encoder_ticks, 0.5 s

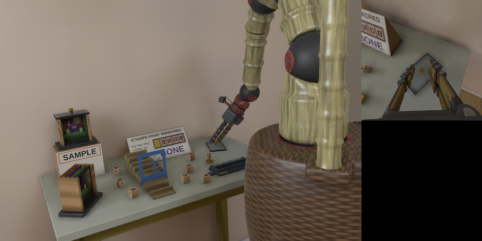R joints 56 36 45 72 91 28 46, 523 -505 46, 61 -7 -79, -11 -99 0, 38. Torso joints 294. Base. Camera -95 861 539, 49 -83 -26, -87 -49 -7
2690,2456,2564,2871,3081,2370,2567,38,294,0,0,2048

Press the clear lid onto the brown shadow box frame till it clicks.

2690,2462,2571,2862,3091,2369,2556,0,294,0,0,2048
